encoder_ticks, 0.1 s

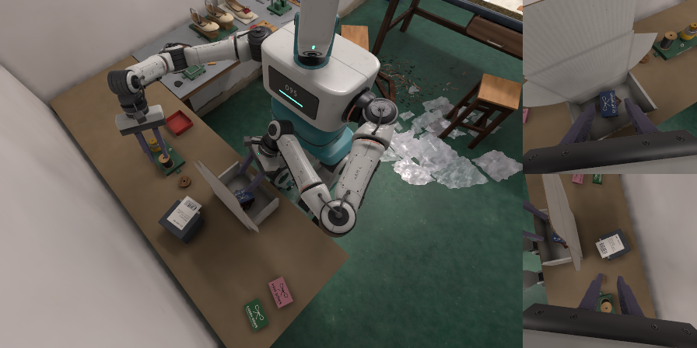R joints 84 40 -57 84 -96 101 -27, 563 -208 270, 18 23 -96, 93 -36 9, 34. L joints 79 23 -88 134 -132 95 88, 384 11 149, 51 -18 -84, -34 -94 0, 69. Torso joints 373. Base. Camera 598 389 990, -29 -37 -88, -73 68 -5
2998,2500,1402,3009,959,3201,1736,34,2951,2312,1044,3578,552,3127,3051,69,373,0,0,2048

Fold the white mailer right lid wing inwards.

2998,2502,1403,3012,959,3201,1738,34,2951,2311,1044,3580,551,3129,3052,69,373,-37,0,2050
